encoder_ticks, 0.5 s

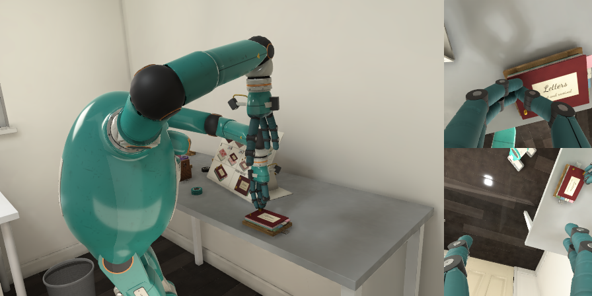R joints 89 109 -57 121 117 -99 -9, 310 -384 325, 1 0 -100, 68 73 1, 126, tips 0 -75 146, 12 74 147, -12 74 147. L joints 84 12 -71 78 -106 89 -3, 413 -98 53, 0 -1 -100, 10 -99 1, 0, tips 0 4 143, 12 -2 144, -12 -8 146. Torso joints 479. Base. Camera 9 -1142 539, 25 94 -24, 96 -27 -6
3059,3293,1397,3426,3379,921,1940,126,0,-75,146,12,74,147,-12,74,147,3000,2189,1242,2938,837,3061,2010,0,0,4,143,12,-2,144,-12,-8,146,479,0,0,2048

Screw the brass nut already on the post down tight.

3061,3295,1399,3425,3380,920,1939,126,0,-75,146,12,74,147,-12,74,147,3024,2194,1190,2938,870,3024,1447,0,0,-14,133,12,11,137,-12,10,137,478,0,0,2048
